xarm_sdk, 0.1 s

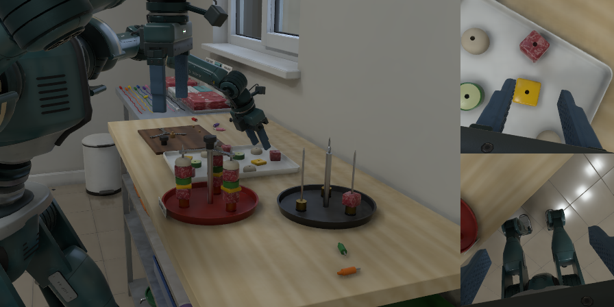R 346 -69 333, 0 0 -100, 0 -100 0, 110. L 408 587 73, 33 34 -88, 71 -71 -1, 48. Base. Camera 603 -874 499, -18 94 -30, 98 19 0
right.set_servo_cartesian([345.6, -69.0, 333.3, -179.9, 0.1, 0.0])
right.set_gripper_position(850)
left.set_servo_cartesian([408.0, 587.2, 72.8, -179.5, -28.3, 44.9])
left.set_gripper_position(373)
base.move(0.0, 0.0, 0.0)

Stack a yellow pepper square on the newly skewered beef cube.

right.set_servo_cartesian([345.7, -69.1, 333.2, -180.0, 0.1, 0.0])
left.set_servo_cartesian([403.5, 592.6, 63.8, -179.3, -27.8, 44.8])
base.move(-0.1, 0.1, 0.0)
